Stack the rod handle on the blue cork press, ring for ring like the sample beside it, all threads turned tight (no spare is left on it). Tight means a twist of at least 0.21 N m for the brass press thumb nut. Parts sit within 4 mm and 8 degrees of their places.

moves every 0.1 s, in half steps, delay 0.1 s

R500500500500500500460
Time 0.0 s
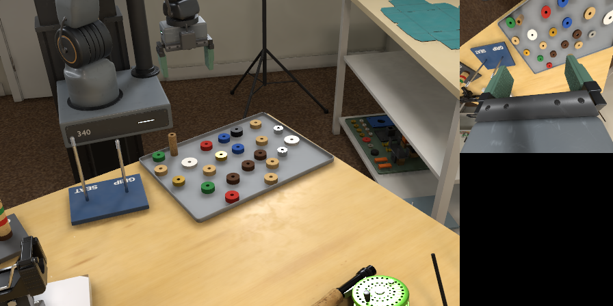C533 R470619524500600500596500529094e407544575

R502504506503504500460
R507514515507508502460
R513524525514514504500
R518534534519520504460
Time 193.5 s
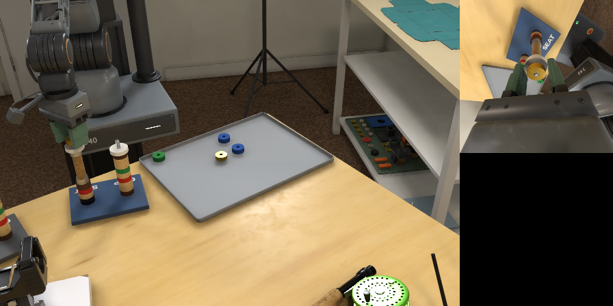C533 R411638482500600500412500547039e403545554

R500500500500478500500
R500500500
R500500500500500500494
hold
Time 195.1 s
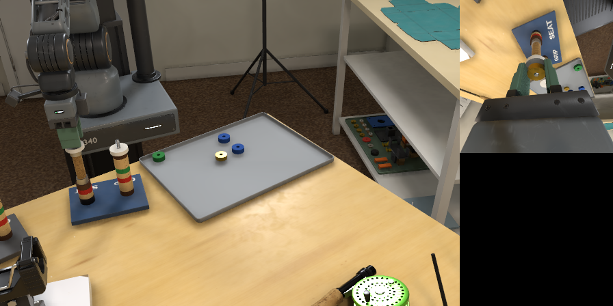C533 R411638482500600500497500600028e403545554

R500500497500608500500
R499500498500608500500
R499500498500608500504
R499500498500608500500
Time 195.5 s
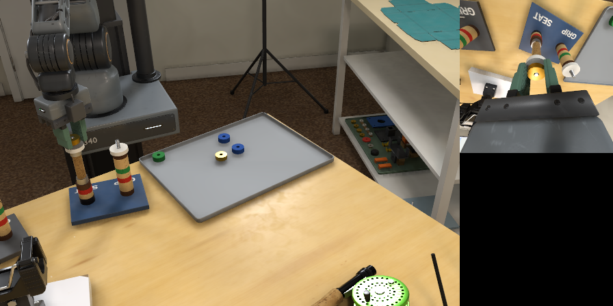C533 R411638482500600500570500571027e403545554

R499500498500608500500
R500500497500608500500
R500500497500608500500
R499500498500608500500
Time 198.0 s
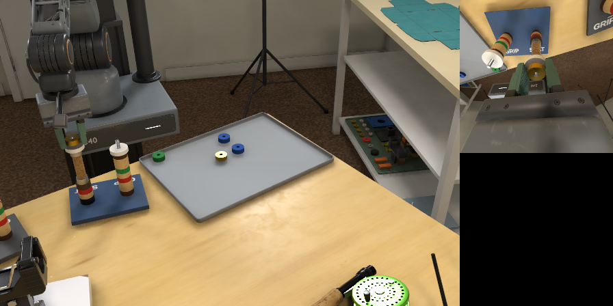C533 R411639482500600500408500460036e403545554

hold
R500500500500492500500
R500500500500456500500
R500500500500416500500
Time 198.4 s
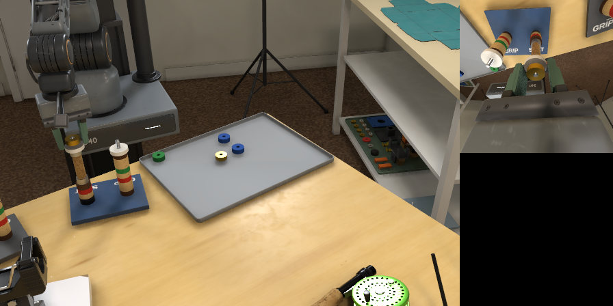C533 R410639481500600500411500454039e403545554

R500500500500396500500
R500500500500392500500
R500500500500392500500
R500500500500392500500
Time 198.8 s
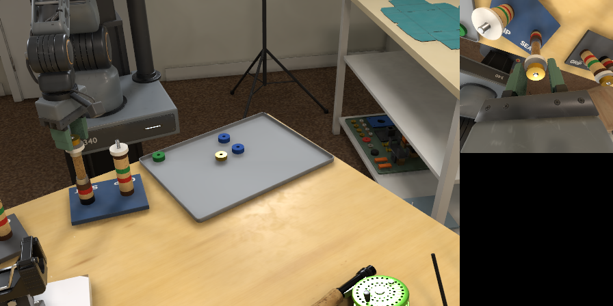C533 R410639481500600500468500405039e403545554

R500500500500392500500
R500500500500392500500
R500500500500392500500
R500498500500392500500
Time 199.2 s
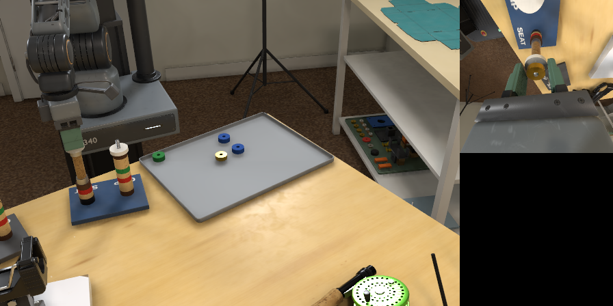C533 R411639482500600500546500411039e403545554

R500498500500392500500
R500500500500392500500
R500500500500392500500
R500500500500392500500
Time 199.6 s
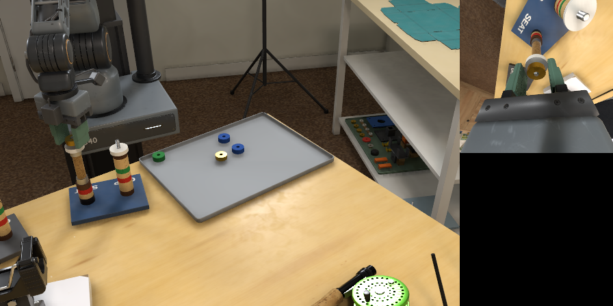C533 R411639482500600500596500472039e403545554

R500500500500392500500
R500500500500392500500
R500500500500392500500
R500500500500392500500
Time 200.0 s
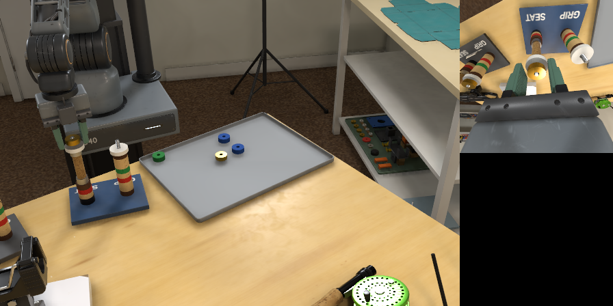C533 R411638482500600500586500550039e403545554

R500500500498392501500
R500500500498392501500
R500500500500392500500
R500500500500392500500
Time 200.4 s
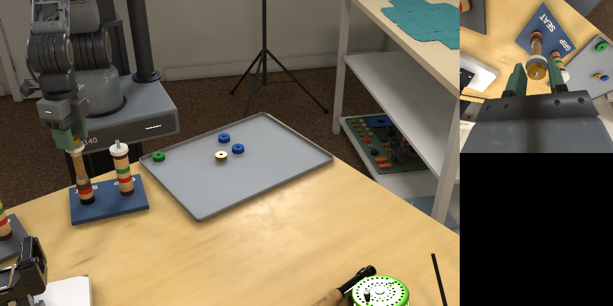C533 R411639482500600500523500597039e403545554

R500500500500392500500
R500500500500392500500
R500500500500392500500
R500500500500392500500
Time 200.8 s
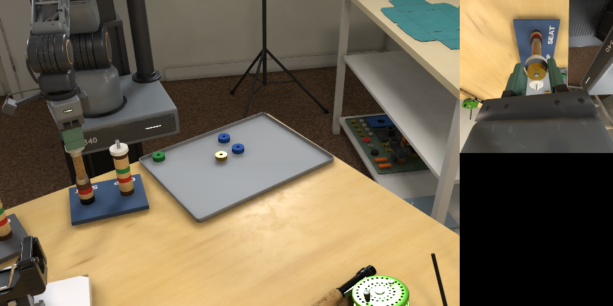C533 R411639482500600500446500584039e403545554

R500500500500392500500
R500500500500400500500
R500500500500438500500
R500500500500478500500
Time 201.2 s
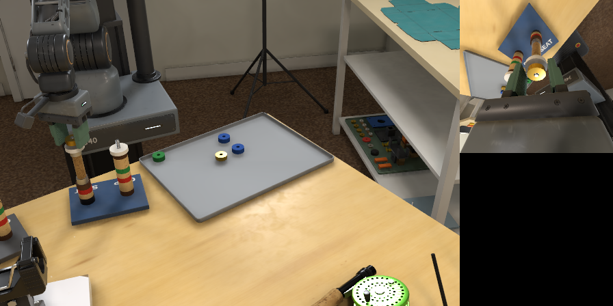C533 R411639482500600500403500525039e403545554

hold
R500500500500500500494
hold
hold
R500500500500500500494
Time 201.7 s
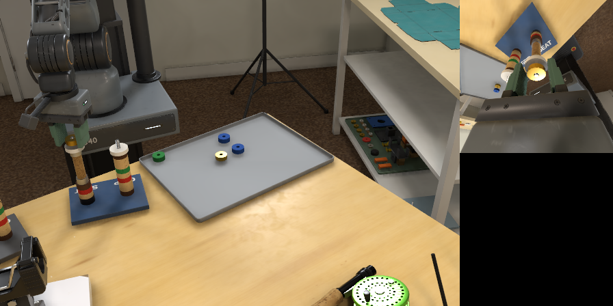C533 R411639482500600500402500521035e403545554

hold
R500500500500500500494
hold
R500500500500500500494
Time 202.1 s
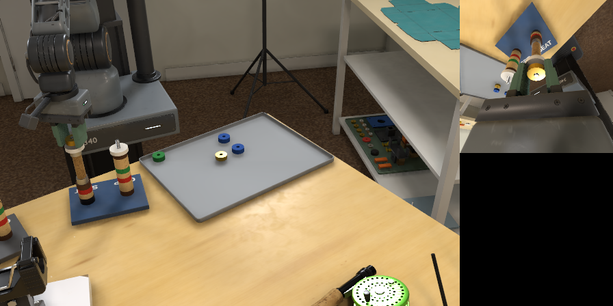C533 R411639482500600500402500521029e403545554

R500500500500508500500
R500500500500546500500
R500500500500586500500
R500500500500604500500
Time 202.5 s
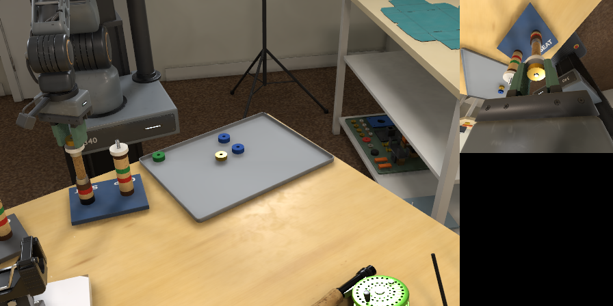C533 R411639482500600500406500535028e403545554

R500500500500606500500
R500500500500608500500
R500500500500608500500
R502500499500608500500
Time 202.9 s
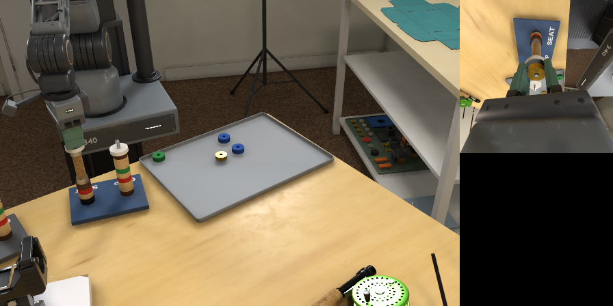C533 R410639482500600500458500591028e403545554

R502500499500608500500
R500500497500608500500
R499500498500608500504
R499500498500608500500
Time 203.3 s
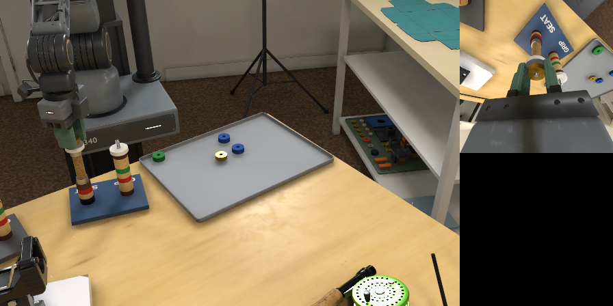C533 R411639482500600500537500593027e403545554

R499500498500608500500
R499500498500608500500
R500500497500608500500
R500500497500608500500
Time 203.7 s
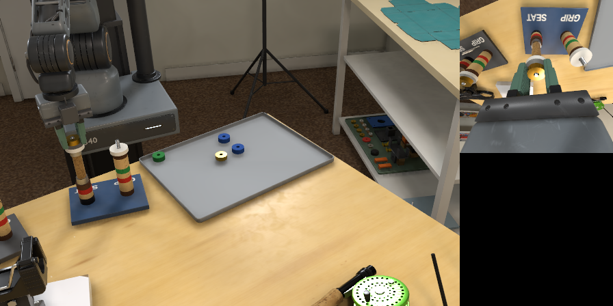C533 R411639482500600500593500538027e403545554

R499500498500608500500
R499500498500608500500
R499500498500608500500
R499500498500608500500
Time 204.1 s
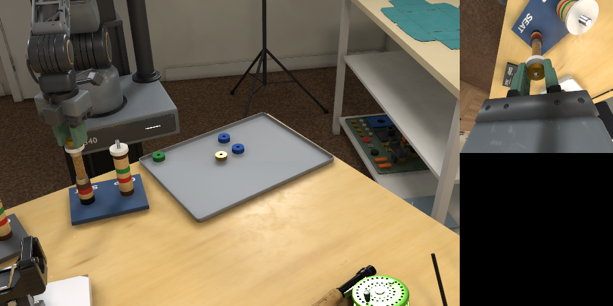C533 R411639482500600500591500459027e403545554

R499500498500608500500
R499500498500608500500
R499500498500608500500
R499500498500608500500
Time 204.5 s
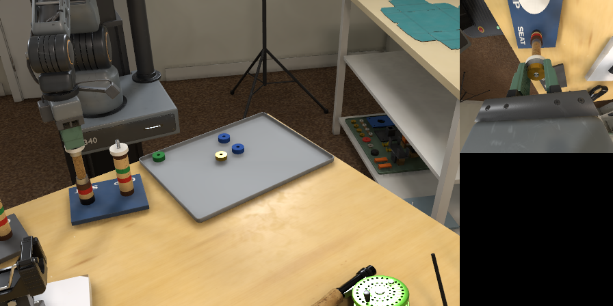C533 R411639482500600500534500406027e403545554

R499500498500608500500
R499500498500608500500
R499500498500608500500
R499500498500608500500
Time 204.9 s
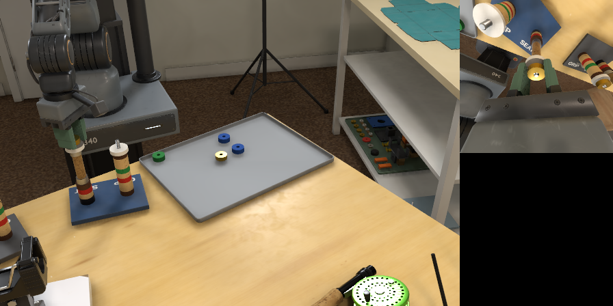C533 R411639482500600500455500411027e403545554

R499500498500600500500
R499500498500564500500
hold
R499500498500504500500
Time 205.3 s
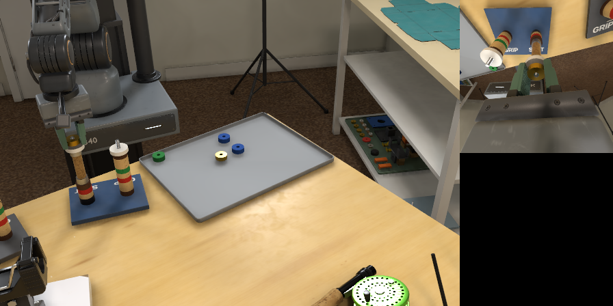C533 R411639482500600500409500458027e403545554

hold
hold
R499500498500498500512
hold
hold
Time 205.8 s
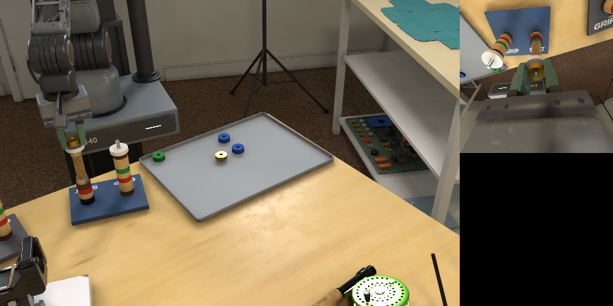C533 R411639482500600500408500460027e403545554

hold
hold
hold
R500498500500492500500
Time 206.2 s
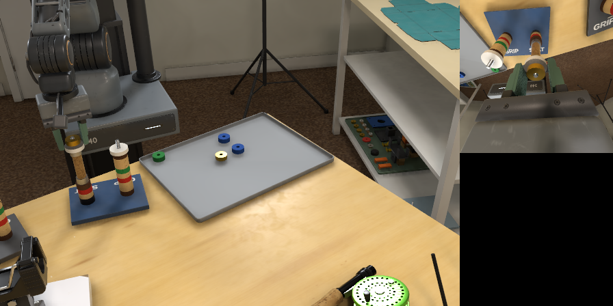C533 R410639481500600500409500459039e403545554

R500498500500456500500
R500500500500416500500
R500500500500396500500
R500500500500392500500
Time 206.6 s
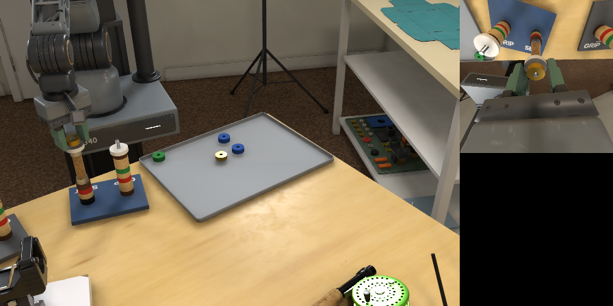C533 R410639481500600500433500426039e403545554

R500500500500392500500
R500500500500392500500
R500500500500392500500
R500500500500392500500
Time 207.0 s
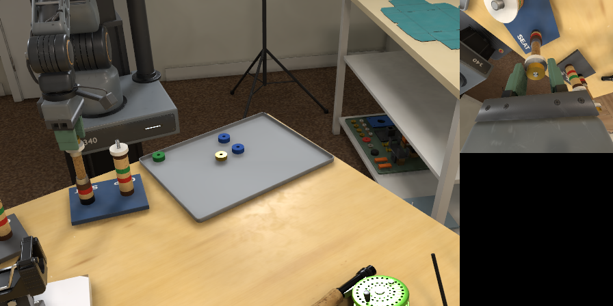C533 R411639481500600500508500400039e403545554

R500500500500392500500
R500500500500392500500
R500500500500392500500
R500500500500392500500
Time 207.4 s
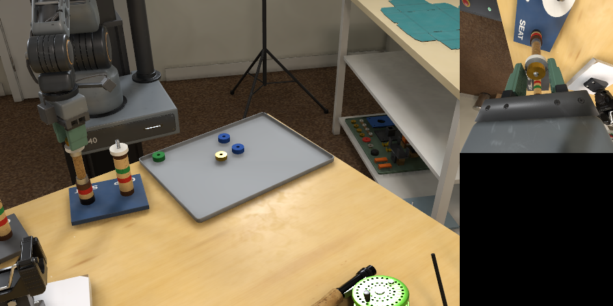C533 R411639482500600499577500437039e403545554

R500500500500392500500
R500500500501392502500
R500500500501392502500
R500500500500392500500
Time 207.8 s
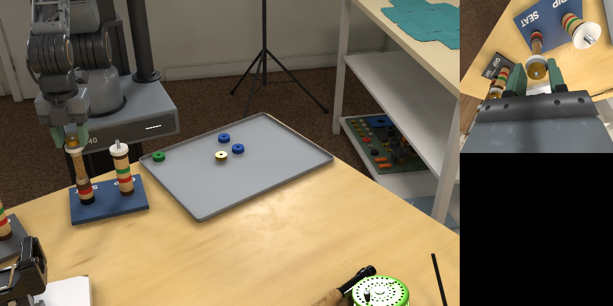C533 R411639482500600500599500512039e403545554

R500500500500392500500
R500500500500392500500
R500500500500392500500
R500500500500392500500
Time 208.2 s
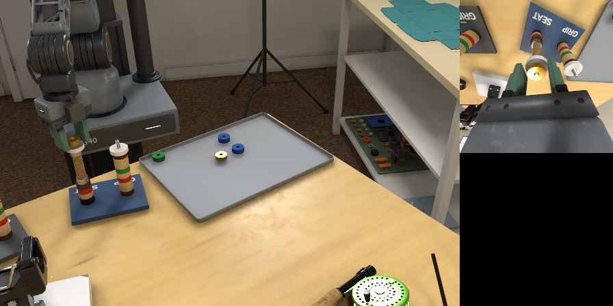C533 R411639482500600500559500580039e403545554

R500500500500392500500
R500500500500392500500
R500500500500392500500
R500500500500392500500
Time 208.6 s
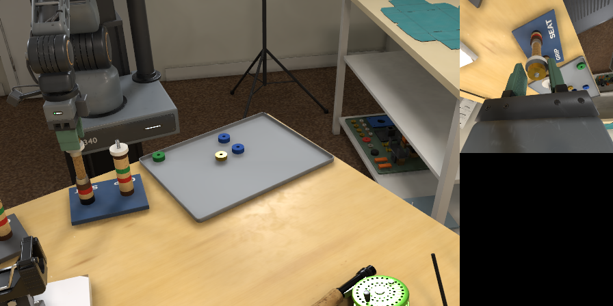C533 R411639482500600500483500599039e403545554

R500500500500392500500
R500500500500392500500
R500500500500392500500
R500500500500400500500
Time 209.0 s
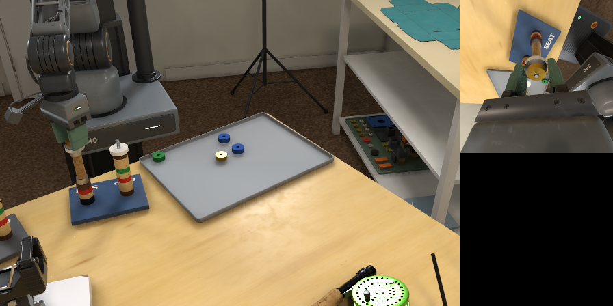C533 R411639482500600500417500556039e403545554

R500500500500438500500
R500500500500478500500
hold
R500498500500500500494
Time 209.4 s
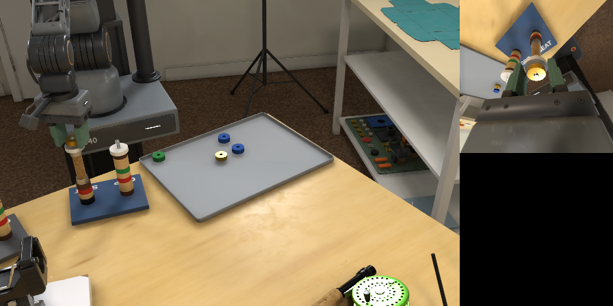C533 R411639482500600500402500521039e403545554

hold
hold
hold
R500500500500500500494
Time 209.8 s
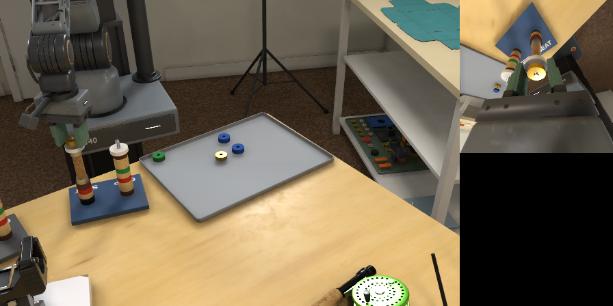C533 R411639482500600500402500521033e403545554

R500500500500500500494
R500500500500500500494
hold
R500500500500508500494
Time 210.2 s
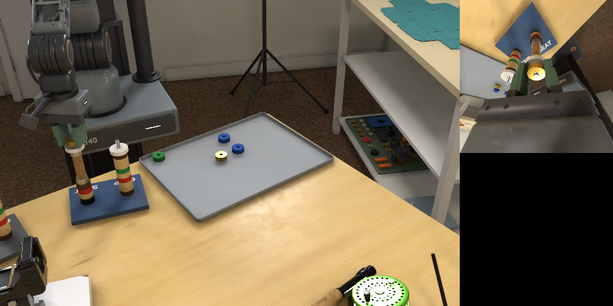C533 R411639482500600500402500521029e403545554

R500500500500546500494
R500502500500586500500
R500502500500604500500
R500502500500606500500
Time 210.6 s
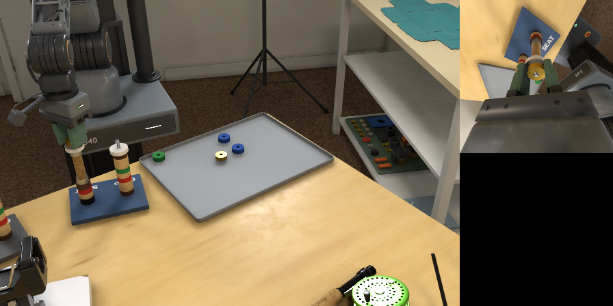C533 R411639482500600500420500560028e403545554

R500500500500608500504
R500500500500608500500
R502500499500608500500
R502500499500608500500
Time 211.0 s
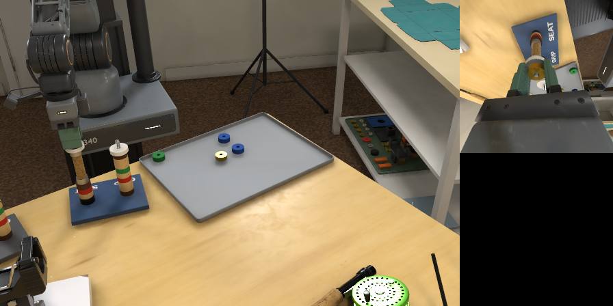C533 R410639482500600500487500599027e403545554

R500500497500608500500
R500500497500608500500
R500500497500608500500
R500500497500608500500
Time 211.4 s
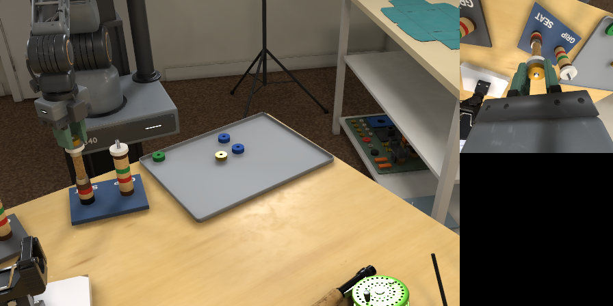C533 R411639482500600500563500578027e403545554

R500500497500608500500
R500500497500608500500
R500500497500608500500
R500500497500608500500
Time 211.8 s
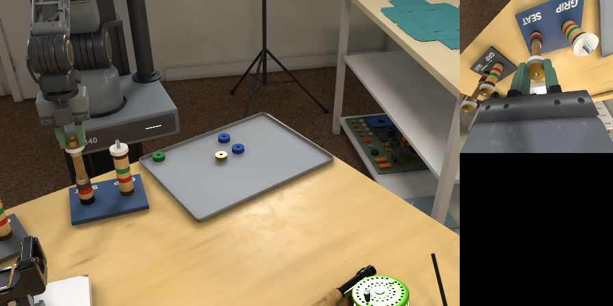C533 R411639482500600500600500508027e403545554

R500500497500608500500
R500500497500608500500
R499500498500608500500
R499500498500608500500
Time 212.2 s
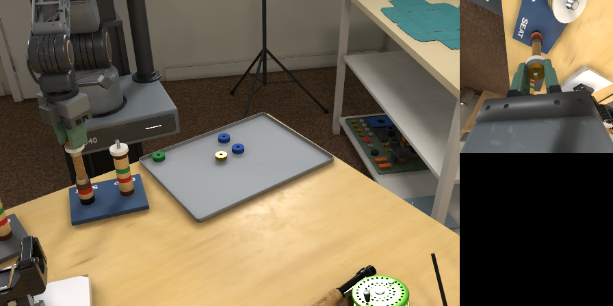C533 R411639482500600500575500434027e403545554

R499500498500608500500
R499500498500608500500
R499500498500608500500
R499500498500608500500
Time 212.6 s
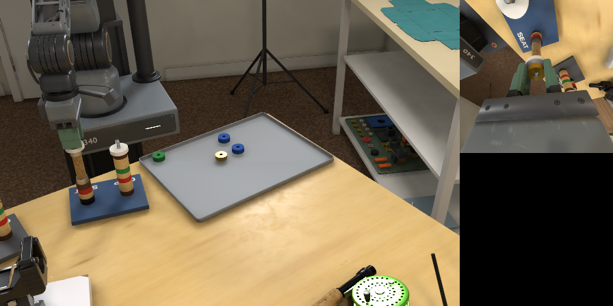C533 R411639482500600500504500400027e403545554

R499500498500608500500
R499500498502608499500
R499500498502608499500
R499500498500602500500
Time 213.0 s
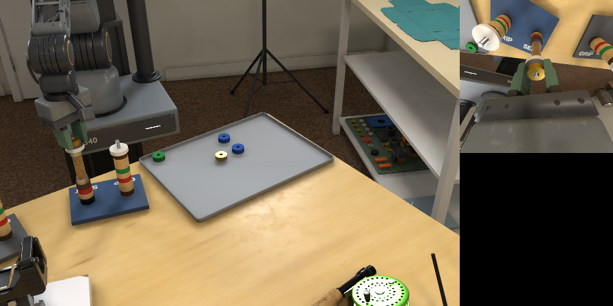C533 R411639482500600500431500428027e403545554

R499500498500564500500
hold
hold
R499500498500500500500
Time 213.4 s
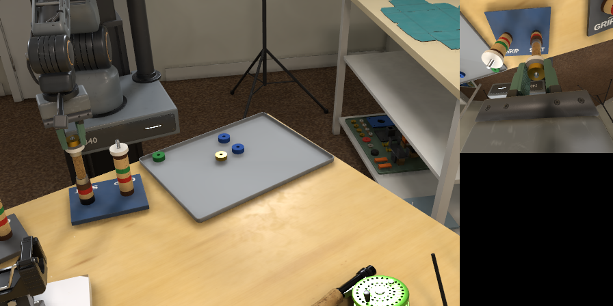C533 R411639482500600500409500460027e403545554

hold
hold
R499500498500498500512
hold
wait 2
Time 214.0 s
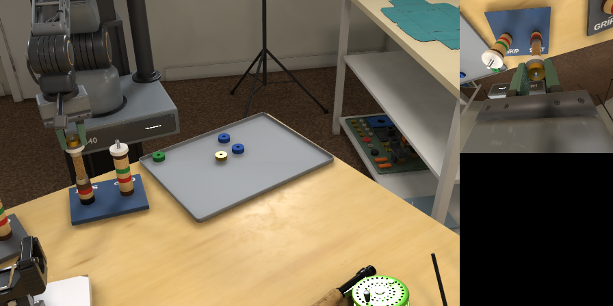C533 R411639481500600500408500460033e403545554

hold
hold
R500500500500492500500
R501500502500454500500
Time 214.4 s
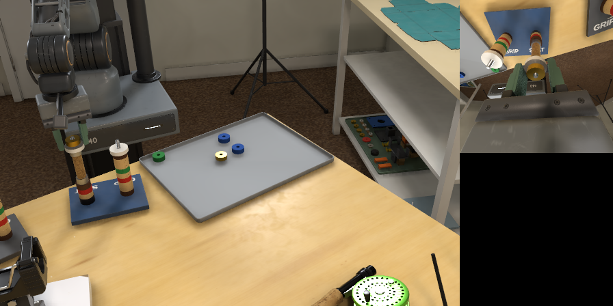C533 R410639481500600500409500459039e403545554

R500500500500414500500
R500500500500394500500
R500500500500390500500
R500500500500390500500
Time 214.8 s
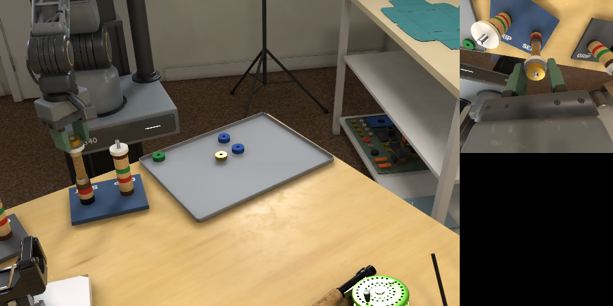C533 R411639481500600500451500413039e403545554

R500500500500390500500
R500500500500390500500
R500500500500390500500
R500500500500390500500
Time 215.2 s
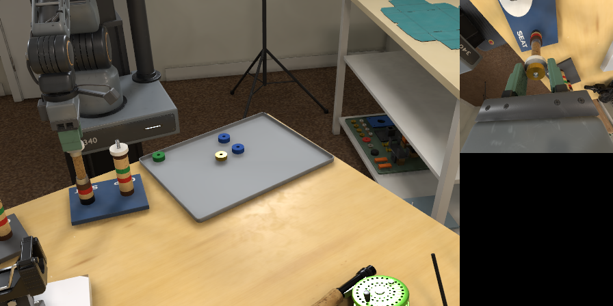C533 R411639482500600500530500405039e403545554

R500500500500390500500
R500500500500390500500
R500500500500390500500
R500500500500390500500
